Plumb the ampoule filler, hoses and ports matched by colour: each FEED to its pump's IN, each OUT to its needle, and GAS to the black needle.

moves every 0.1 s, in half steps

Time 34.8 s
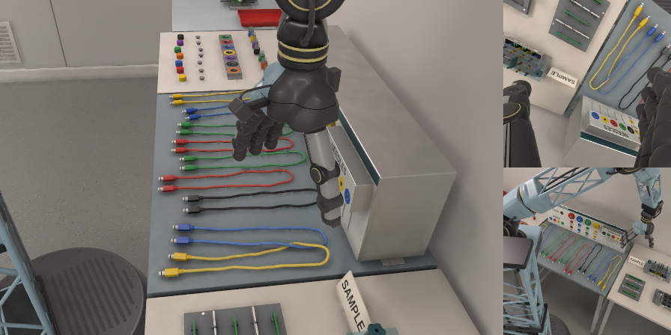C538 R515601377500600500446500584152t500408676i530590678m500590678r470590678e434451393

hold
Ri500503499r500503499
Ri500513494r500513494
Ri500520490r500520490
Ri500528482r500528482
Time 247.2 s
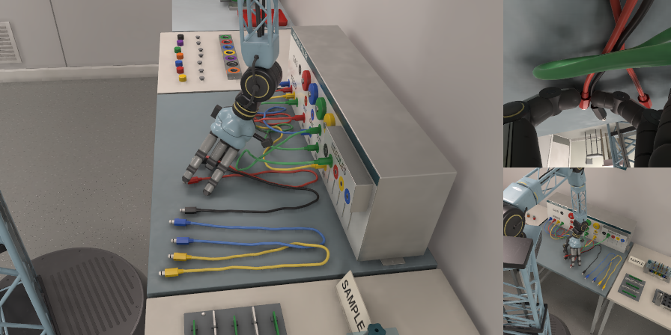C538 R479678484458591507468493405012t500480658i530618663m500515661r470614666e487501486

Rt500509495i500502499m500485491r500498501
Rt500508496m500487493r500501500
R500504498506500499500t500503498m500495496r500506496
Rt500498499i500502499m500504498r500510492
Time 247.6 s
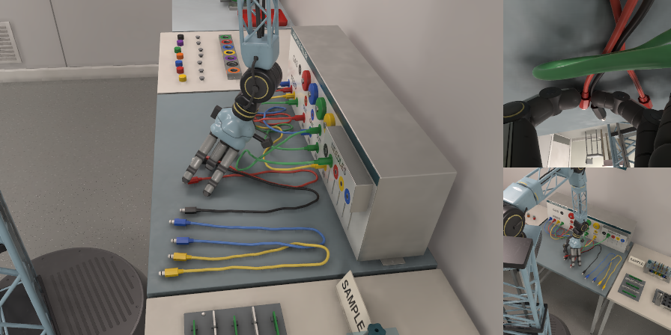C538 R479678483459591509468494405013t500480658i530620661m500516661r470616664e487501485

Rt500496500i500508493m500506499r500510492
Rt500496500m500506499r500507494
Ri500503497
Rm500502500
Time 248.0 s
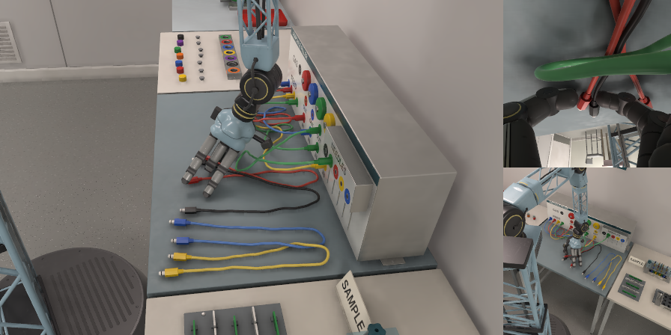C538 R479678483459591509468495405023t500476658i530626656m500522660r470624657e488502484

hold
Rm500499500
R498502500
hold
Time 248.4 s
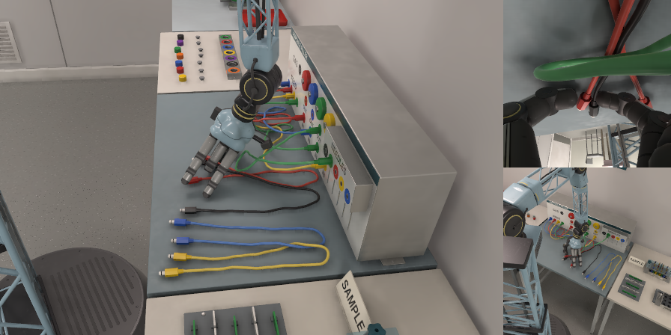C538 R478678483459591510468496405023t500476658i530625656m500522659r470625657e488502483

Ri500499501
hold
Rm500500501
hold
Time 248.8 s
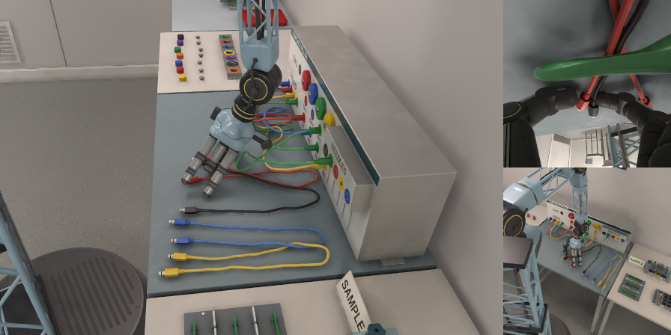C538 R478678483459591509468495405023t500476658i530625656m500522660r470625657e488502483

R498502502500518502500t500504500m500497500
R497504505500542502500t500505500m500495500
R496504503502542500500m500495500
R498504500502522500500t500503500m500495500
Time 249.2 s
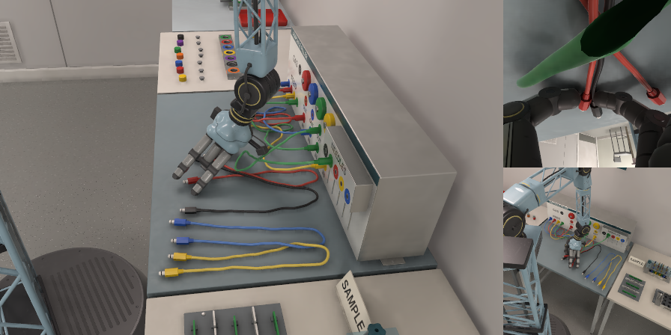C538 R478678484462590519447495415015t500480657i530626656m500518660r470625657e488501476

R496506503t500498501i500499501m500495500
Rm500494500
Rt500503499i500497503m500491496r500499501
Rt500513494i500493506m500478486r500493505
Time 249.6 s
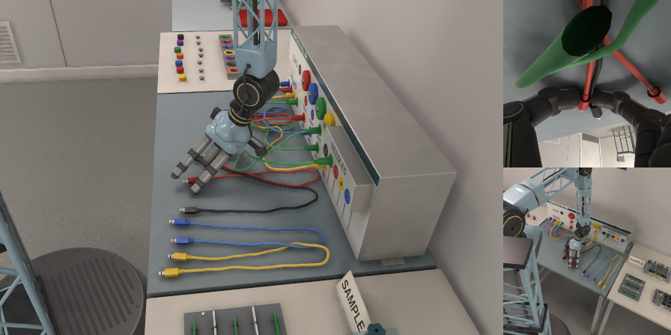C538 R478678484462590519446495416013t500479657i530626656m500516661r470624657e488501475

Rt500522487i500493506m500467474r500493506
Rt500524486m500464472r500492506
Ri500493506r500492506
Ri500493506r500492506
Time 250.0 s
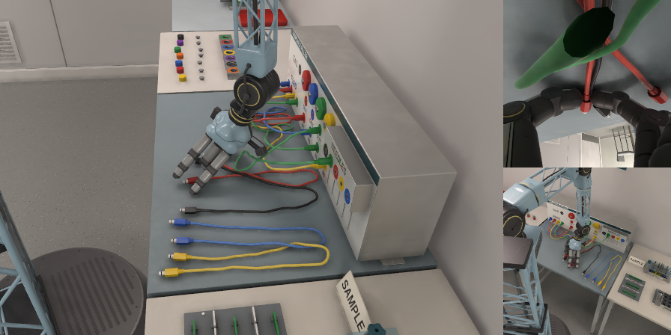C538 R478679484462590519446495416009t500482657i530625657m500515660r470614665e488502476

Rt500523486m500464471r500492505
Ri500493506m500463471r500492505
R498502500t500523485r500492505
R498496500i500493506r500492505
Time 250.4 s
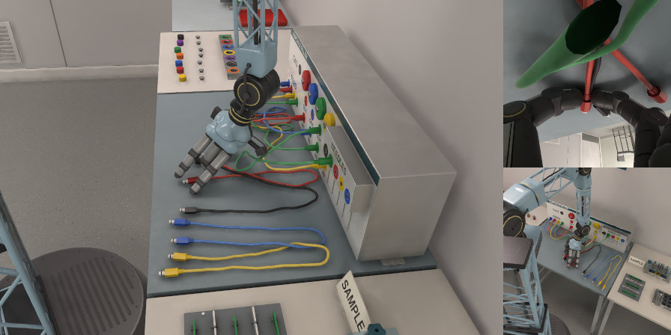C538 R478678484461590519446494416009t500483657i530624658m500515661r470605671e488501476

R498488502t500523485i500493506m500462470r500492505
R498478502t500524484i500492506m500462469r500492504
R500480500t500522485i500492506m500464471
R500490500t500520488i500492506m500469477r500494503
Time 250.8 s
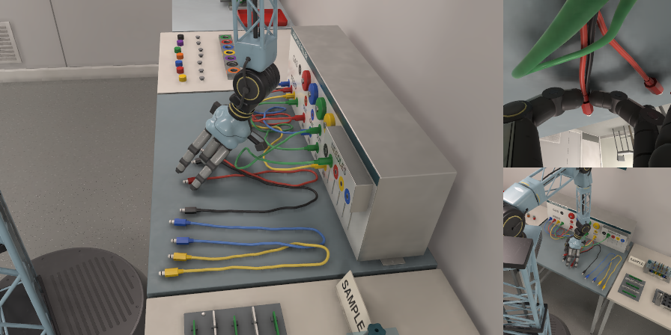C538 R478675484462590519446495416006t500483657i530614665m500512660r470596676e488498475

Rt500517490i500492505m500473482r500492503
Rt500514493i500492505m500478487
Rt500512493i500492505m500480488r500497501
Ri500492505r500501499
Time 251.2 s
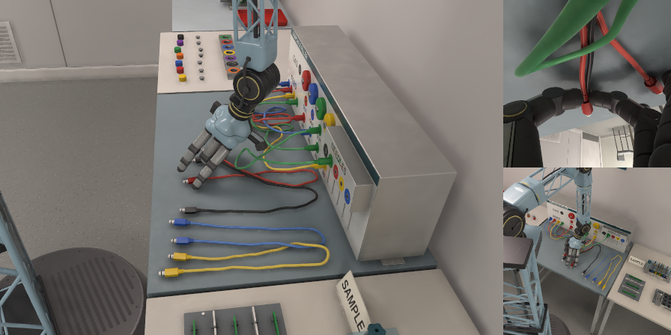C538 R478674485462590520446496416006t500483658i530606671m500513661r470590678e488498475

R498492500i500492505r500503499
R498472502t500515492m500477485r500503499
R496444503t500517490i500496502m500473481r500503499
R491416506t500515491i500498501m500476483r500500499
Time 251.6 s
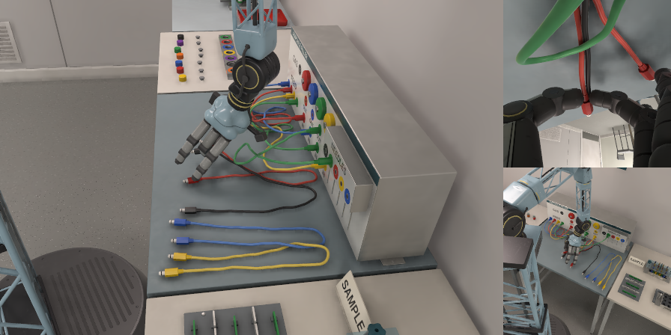C538 R477666485462590520446496416006t500484658i530598675m500513662r470593677e486491475

R489400508503492495500t500513492m500478485
R489398508510474488500t500516490i500499500m500474482r500501500
R491408506517454483500t500518489m500471479e464404460
R497426507522438476500t500521487m500467475e467422441
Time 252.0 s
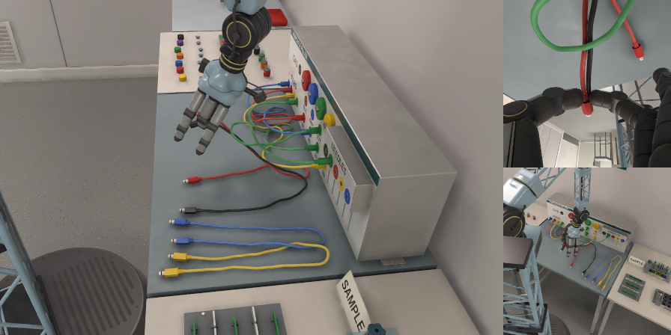C538 R475645487468593519469509405006t500484658i530597676m500513662r470594677e479469472

R503442507525426469500t500523485i500498500m500465472e469436441
R508452513524422467500t500524483m500462468e471450444
R512460518521422470500t500524483i500498501
R518466519518422468500
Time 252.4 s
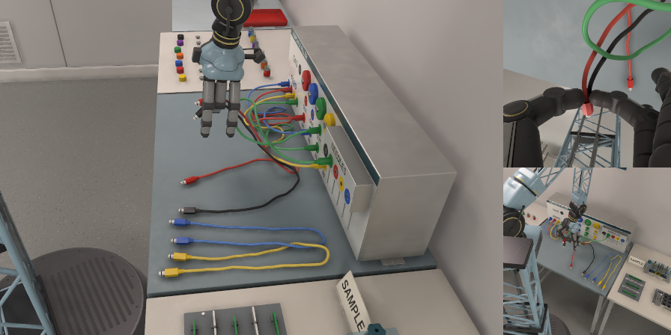C538 R478635490480596519532525409005t500485658i530595676m500513661r470594677e473457461

R522470520516422468500
R524476522512422467500
R527482523510420466500
R527486525508420468500
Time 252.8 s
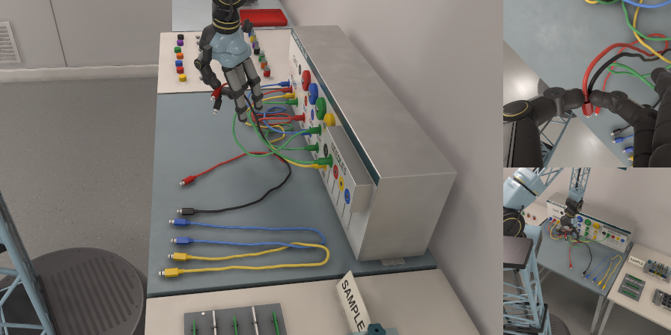C538 R484630495493598520584517448005t500485658i530595676m500513661r470594677e469451457

R529490523506420468500
R531494523502420467500
R531494525500420465500
R531494527496422466500
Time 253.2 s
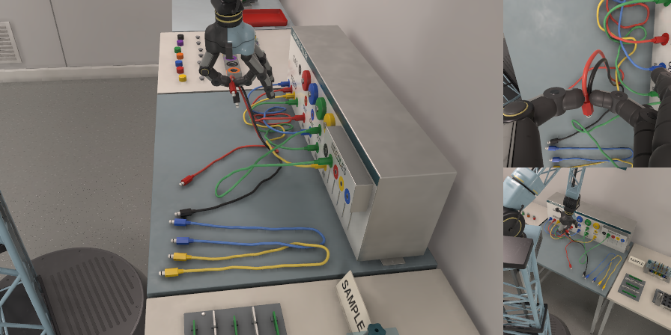C538 R491629500505598520600493507005t500485658i530595677m500513661r470594677e469450460

R531496523493422465500
R529496525491420465500
R529496525488422468500
R529498525486428468500
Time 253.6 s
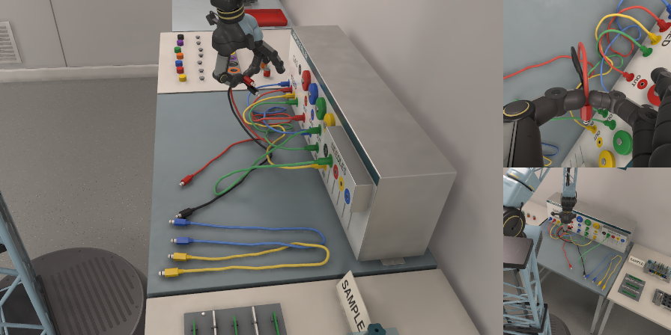C538 R498628505518596521573473563001t500487657i530595677m500510660r470594677e468448476

R529500523484432468500e487502612
R529502523482434471500e488508600
R531504523480436471500e492514587
R533510522480438471500e493522585
